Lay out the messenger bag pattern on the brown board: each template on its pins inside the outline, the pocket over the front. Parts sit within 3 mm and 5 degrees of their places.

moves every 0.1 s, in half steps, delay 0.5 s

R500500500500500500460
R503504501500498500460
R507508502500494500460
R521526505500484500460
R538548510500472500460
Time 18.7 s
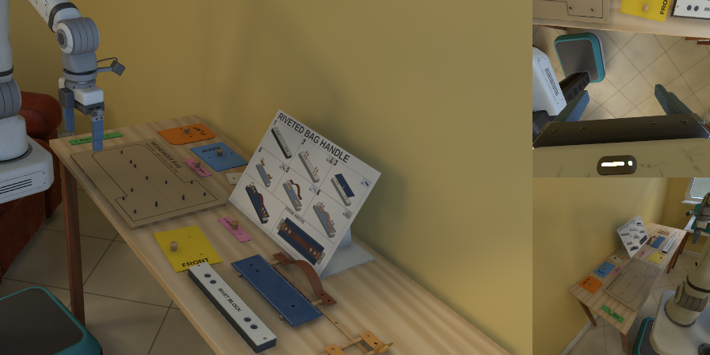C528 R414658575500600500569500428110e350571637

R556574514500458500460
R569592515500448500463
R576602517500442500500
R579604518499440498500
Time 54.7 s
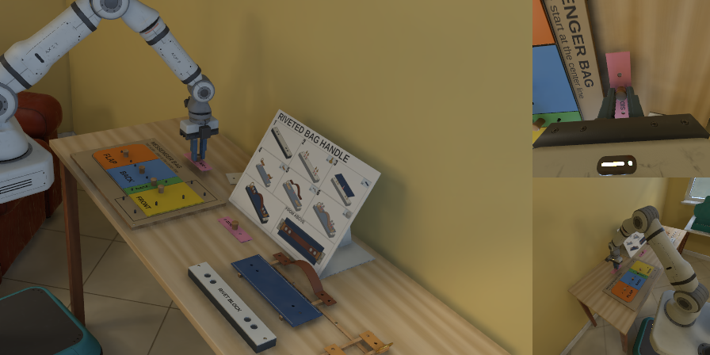C528 R467727701500600500582500557017e405602677

R506500464500582500500
R506500464500582500500
R505500462500582500500
R504500463500582500500
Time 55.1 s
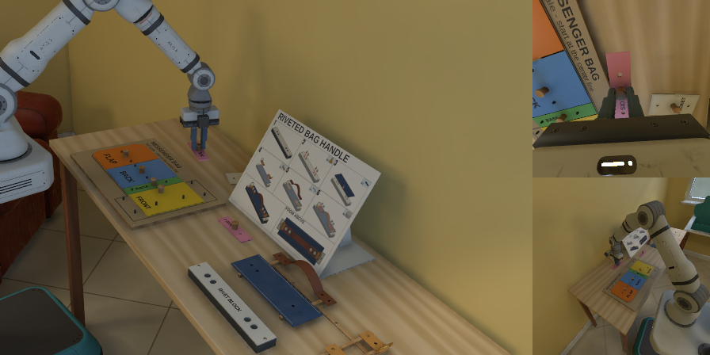C528 R467718698500600500594500534017e402598674

R504500463500582500500
R504500464500582500500
R506498464500582500500
R505500462500582500500
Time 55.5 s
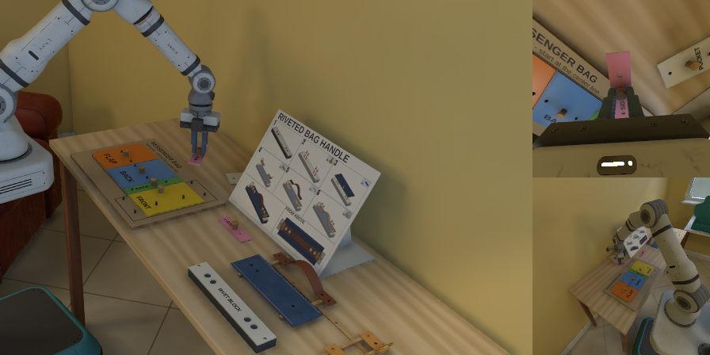C528 R469718691500600500598500478017e402597671

R505500462500582500500
R504500463500582500500
R504498464500582500500
R504498464500582500500
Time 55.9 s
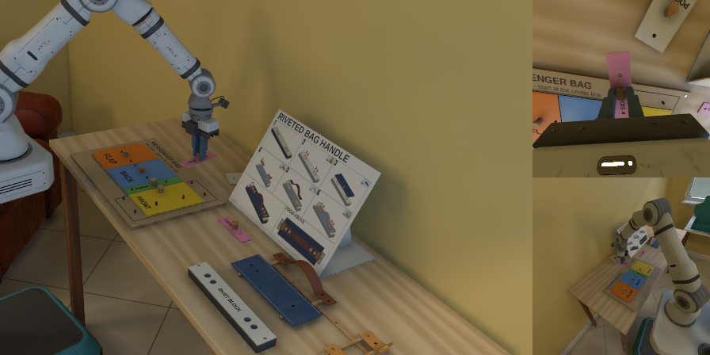C528 R469718684500600500571500429017e402596667

R506500464500582500500
R505500462500582500500
R504500463500584500500
R504502464500582500500
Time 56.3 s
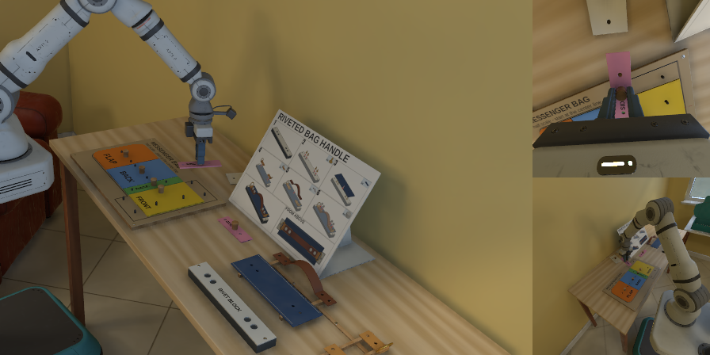C528 R471718676501600500522500402017e403596663

R504514469500572500500
R503526473500560500500
R502528482500540500500
R503518490500522500500
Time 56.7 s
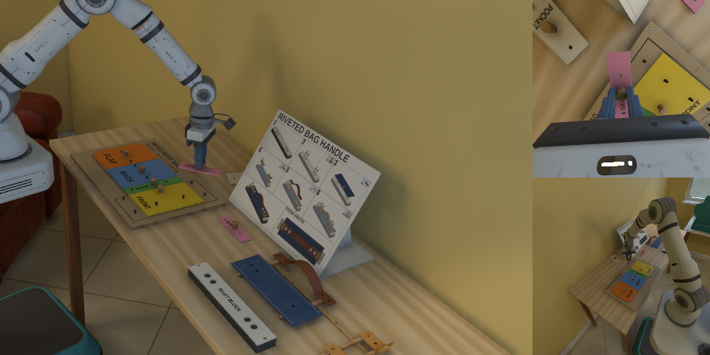C528 R472718669500600500466500406017e403596660

R501506497
hold
R498500501500500500500
hold
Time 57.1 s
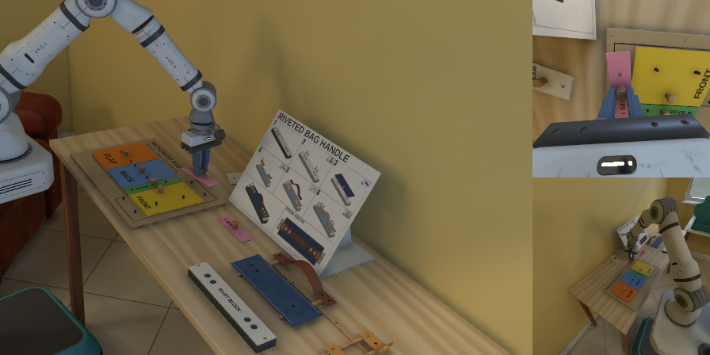C528 R472721663500600500424500434017e405598657

R500500500
R500504500
R499510498500502500500
R499518498
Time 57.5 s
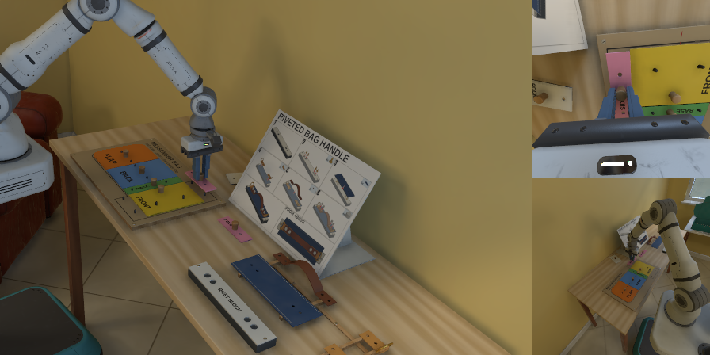C528 R473723661500600500418500442017e406599656

R501522497
R502524499
R500520500
R498516501
R500512500
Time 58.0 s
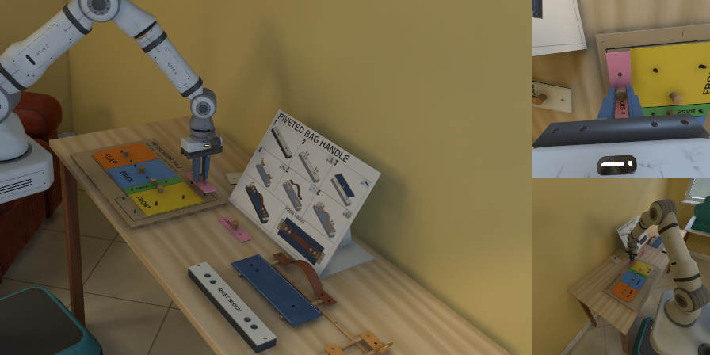C528 R473724661500600500418500443017e407599656

R500510500
R500508500
R500506500
hold
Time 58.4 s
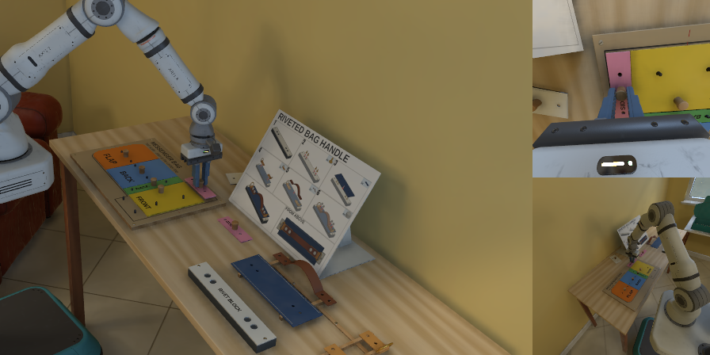C528 R473729661500600500418500443017e409602656

hold
hold
R500500500500500500510
hold
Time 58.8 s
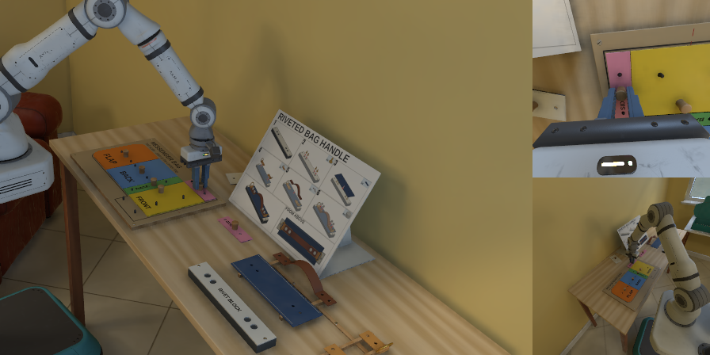C528 R473731661500600500418500443017e410603656

hold
hold
R500494500
R500486500
R500468500500500500517
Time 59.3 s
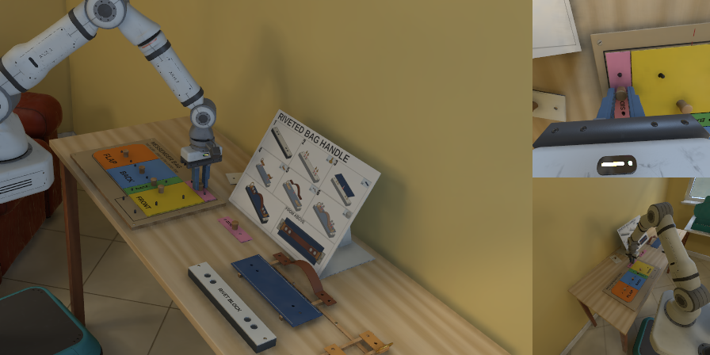C528 R473731661500600500418500443024e410603656

R501446502
R513440512
R532456529
R557480552500500500500
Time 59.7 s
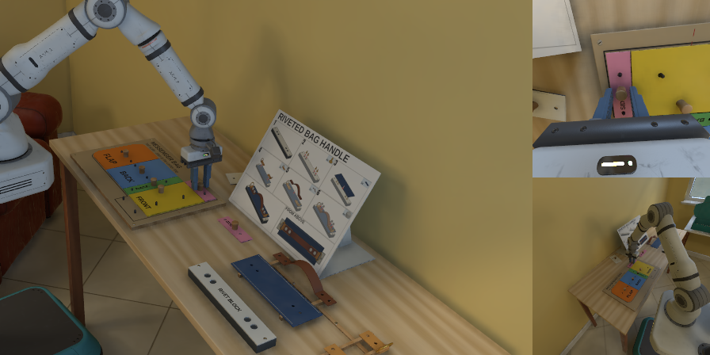C528 R473731661500600500418500443027e410603656

R584496574
R601500591500506500500
R607504597500518500500
R598516588502530499500
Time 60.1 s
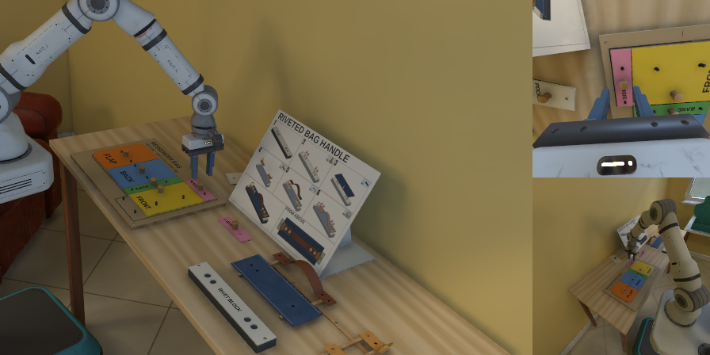C528 R474721663500600500418500443042e406599656

R580532573501542497500
R554540551501540497500
R528534526499528498500
R512522509
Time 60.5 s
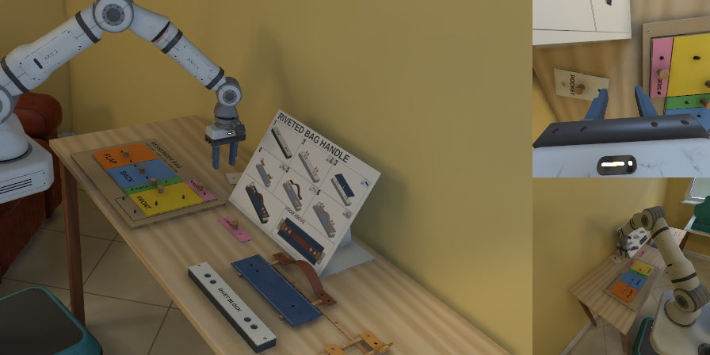C528 R488720675500600500417500444044e413607663

R503508501502504499500
hold
hold
hold
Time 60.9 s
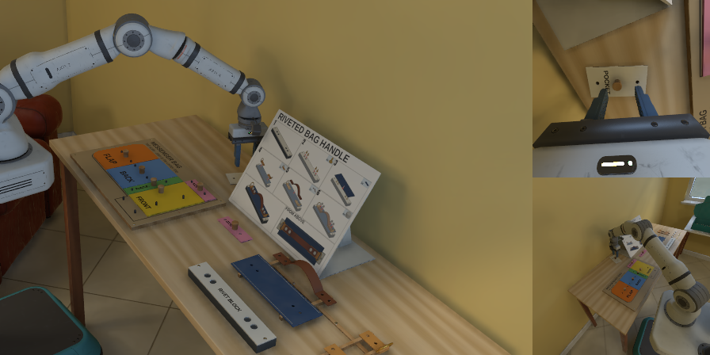C528 R505726691500600500405500468044e423625671

R501506497
R504514494
R502526495498500501500
R501534497498500501460
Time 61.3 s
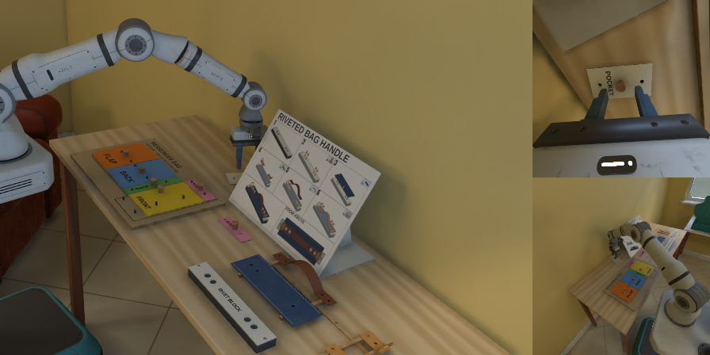C528 R506728692500600500404500471044e424629672

R498532501500500500460
R500522500500500500460
R500508500500500500460
R500502500500500500467
